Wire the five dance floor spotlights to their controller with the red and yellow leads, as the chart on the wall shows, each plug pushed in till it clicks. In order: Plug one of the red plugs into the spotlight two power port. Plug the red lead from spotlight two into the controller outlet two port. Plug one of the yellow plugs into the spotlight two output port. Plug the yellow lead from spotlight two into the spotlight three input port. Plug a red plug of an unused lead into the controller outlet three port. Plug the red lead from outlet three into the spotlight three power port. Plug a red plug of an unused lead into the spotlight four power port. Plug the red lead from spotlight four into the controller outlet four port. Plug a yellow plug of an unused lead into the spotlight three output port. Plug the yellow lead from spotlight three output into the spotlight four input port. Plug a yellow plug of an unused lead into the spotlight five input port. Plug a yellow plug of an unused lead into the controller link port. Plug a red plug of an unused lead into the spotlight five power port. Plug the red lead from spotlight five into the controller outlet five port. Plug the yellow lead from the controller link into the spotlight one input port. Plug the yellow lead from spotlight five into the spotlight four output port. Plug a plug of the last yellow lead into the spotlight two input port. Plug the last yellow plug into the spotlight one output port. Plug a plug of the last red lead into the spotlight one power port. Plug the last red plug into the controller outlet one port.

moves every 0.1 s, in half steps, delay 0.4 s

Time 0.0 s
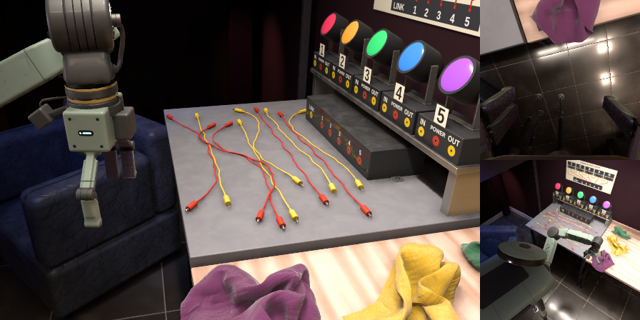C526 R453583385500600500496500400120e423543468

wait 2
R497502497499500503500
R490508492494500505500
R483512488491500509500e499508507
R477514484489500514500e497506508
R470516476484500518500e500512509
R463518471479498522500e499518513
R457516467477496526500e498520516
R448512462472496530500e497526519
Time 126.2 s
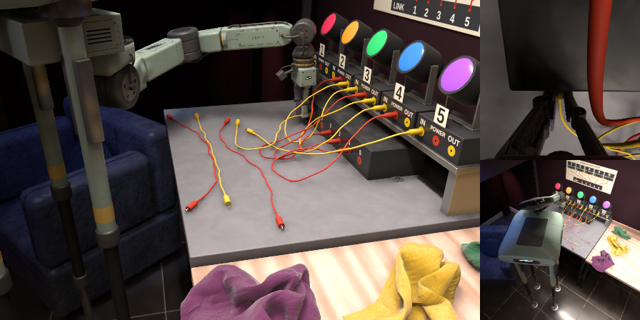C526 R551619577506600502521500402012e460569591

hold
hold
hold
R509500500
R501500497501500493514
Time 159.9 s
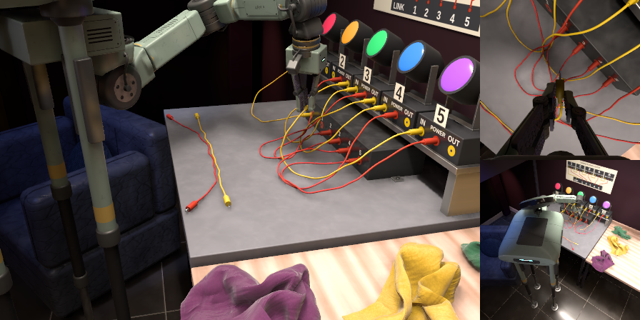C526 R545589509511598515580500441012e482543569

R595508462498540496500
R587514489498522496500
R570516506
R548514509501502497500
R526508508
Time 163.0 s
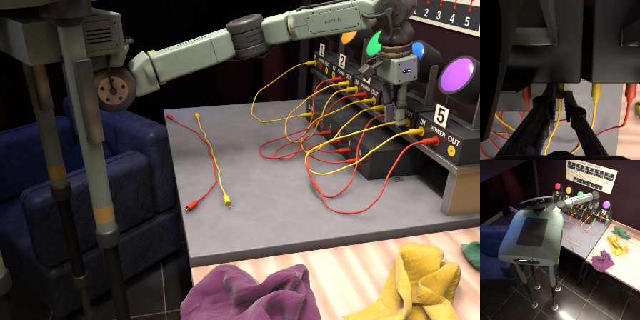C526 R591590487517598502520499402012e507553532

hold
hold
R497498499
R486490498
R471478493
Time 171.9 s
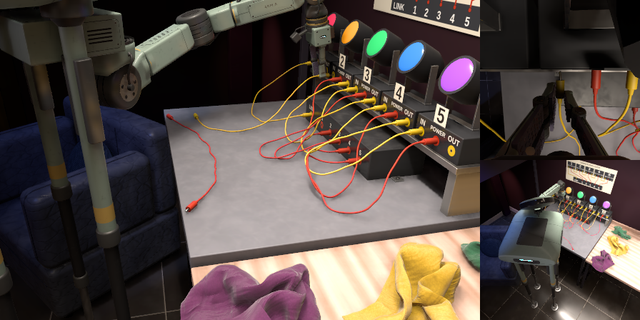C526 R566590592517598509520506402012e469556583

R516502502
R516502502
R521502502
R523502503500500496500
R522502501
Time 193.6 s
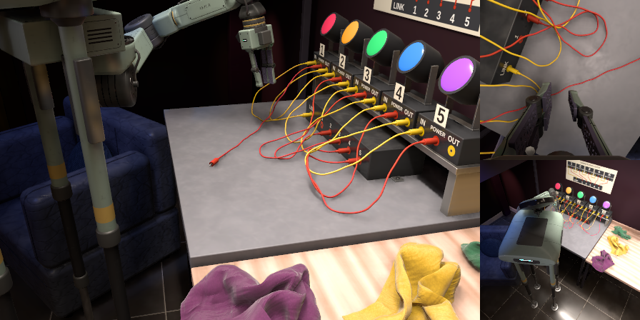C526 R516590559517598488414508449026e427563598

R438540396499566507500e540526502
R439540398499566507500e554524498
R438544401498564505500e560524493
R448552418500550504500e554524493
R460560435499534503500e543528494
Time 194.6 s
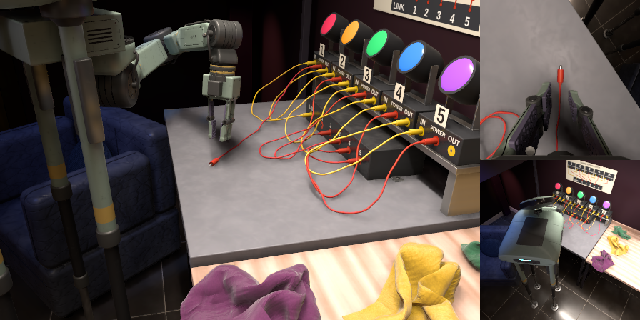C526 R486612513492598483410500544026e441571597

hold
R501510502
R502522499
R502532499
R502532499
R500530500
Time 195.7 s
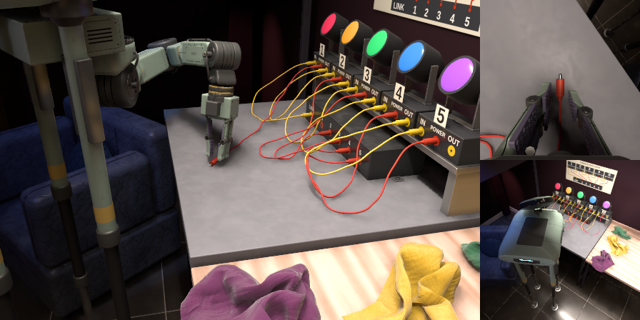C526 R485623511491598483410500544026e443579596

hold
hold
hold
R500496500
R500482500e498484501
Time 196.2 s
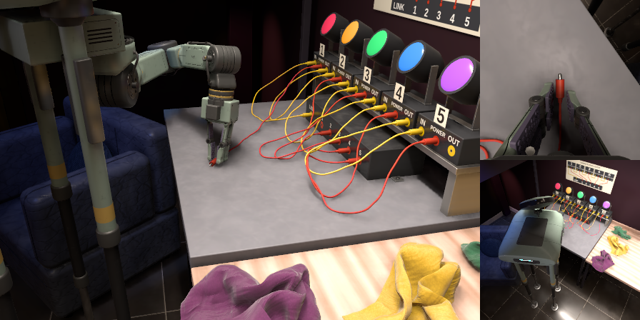C526 R485625511491598483411500545016e443580596

R503464501500498500500e503474501
R510440508500488500500e498464501
R525424517500476500500e496454500
R553428535500450500500e484452503
R581442553498422501500e478450499
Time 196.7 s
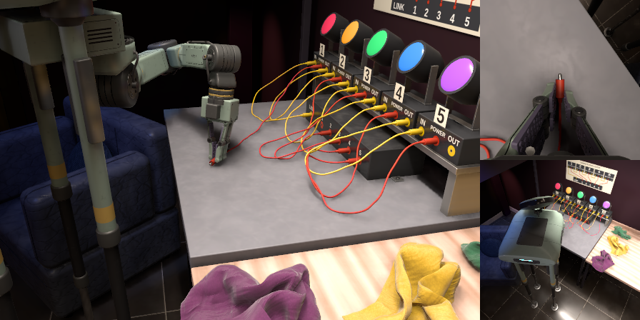C526 R485623511491598483411500545012e443579597

R594456563498408501500e478452499
R598462566500404500500e485448496
R593468566502402499500e490448493
R583474563502402499500e492452493
R574482561501400497500e493450490
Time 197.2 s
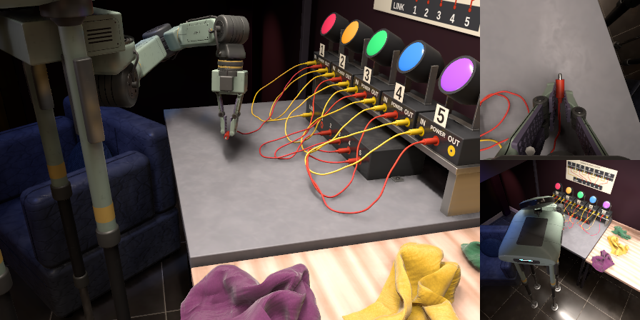C526 R498606520499598480400499503012e439565597

R563490557501404497500e495454489
R552498558502404499500e496452486
R548506557502402499500e502454484
R546518554502404499500e518486492
R548532548501410497500e531508497
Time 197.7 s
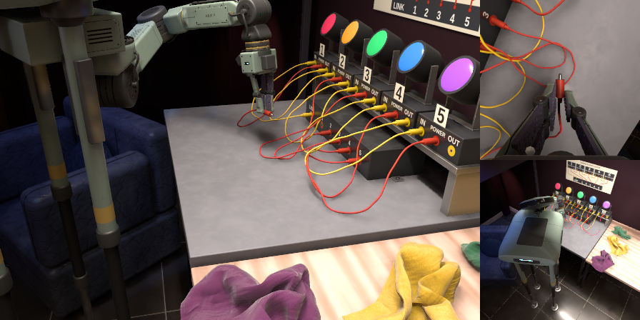C526 R520598536514598486434499425012e438552594

R547554536501438497500
R545568521502468499500
R543570513500488500500
R544562509
R544542509
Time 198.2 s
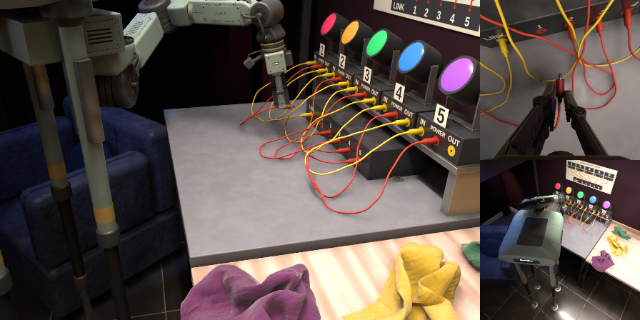C526 R533603550520598502512500401012e443549592

R544520509e533510492
R542506510e530500489
R535504509
R520502504
R507500501
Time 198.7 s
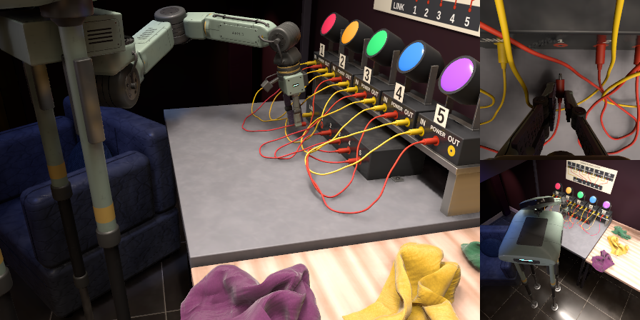C526 R545618553519598503520499402012e453556591

hold
hold
hold
hold
R503500501
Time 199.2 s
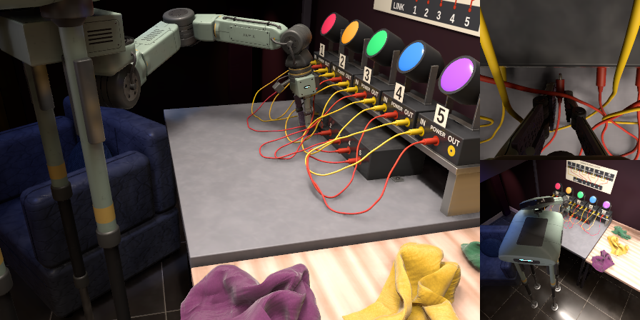C526 R551618554519598504520500402012e457556590

R507500501
R510500502
R512500501
R512500501
R512500501
R512500501502500499500
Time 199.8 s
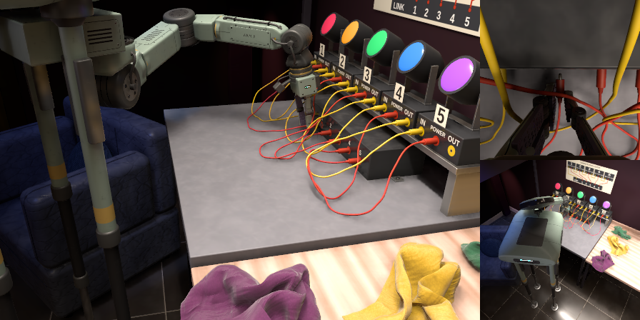C526 R552618555519598504520500402012e457556589

R514502502501500497500
R517502503
R520502504500500496500
R521502504
R521502504
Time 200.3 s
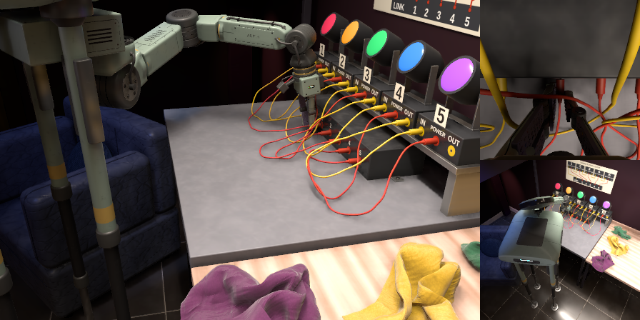C526 R554618555519598504520500402012e460557588

hold
hold
R507502501501500493500
R500502500501500493514
R497502499
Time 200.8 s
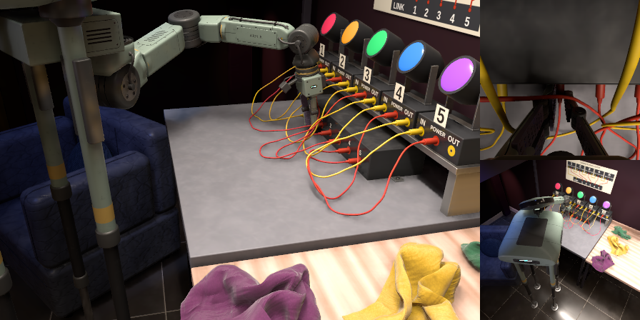C526 R556618555518598504520500402012e461557588

hold
hold
R498498501
R486492498
R469480494e475482507
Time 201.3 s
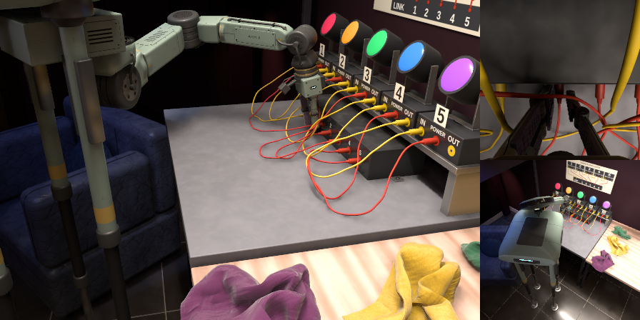C526 R556619555521598504520500402023e460557588

R445466490e455472512
R428454486e442468513
R418446484e433468513
R420438483e435464507
R433422487e444462501
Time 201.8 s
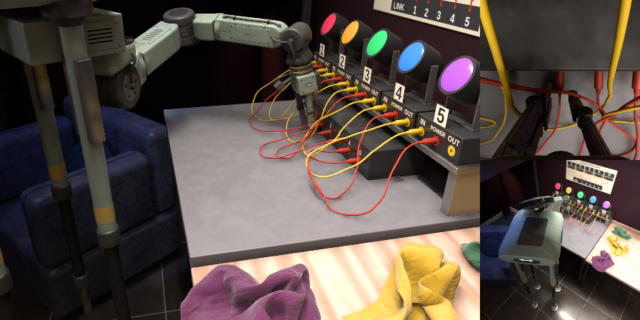C526 R551616554521598505520500402026e457556589

R451408489e464474499
R465400491e484488498
R476404495
R484424498
R490446498
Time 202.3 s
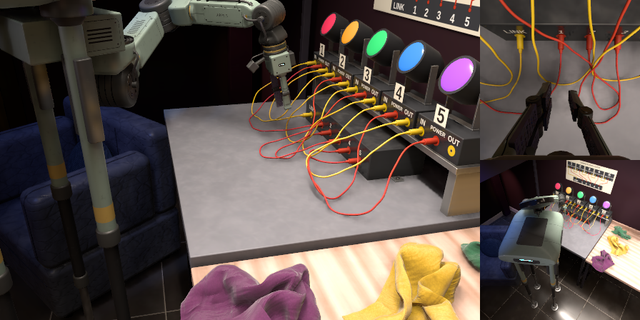C526 R531596550522597505520500402026e439546592

R495474498
hold
hold
hold
hold
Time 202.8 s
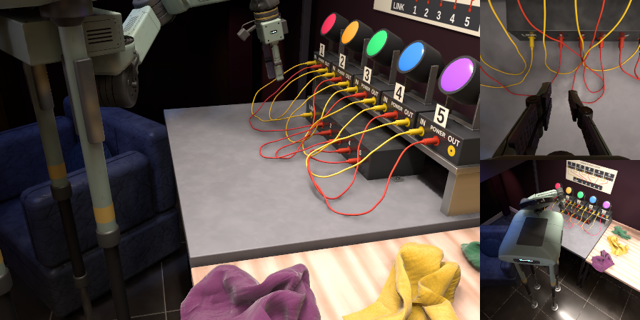C526 R527579550521598505520500402026e438542591

hold
hold
hold
hold
hold
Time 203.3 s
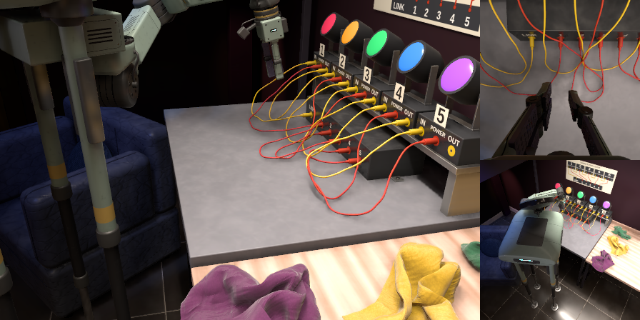C526 R527579550521598505520500402026e438542591

hold
hold
hold
hold
hold
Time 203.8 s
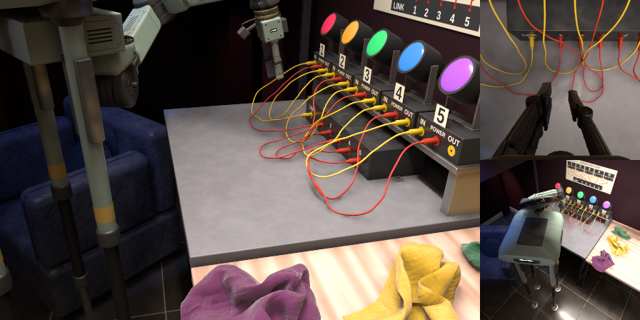C526 R527579550521598505520500402026e438542591

done
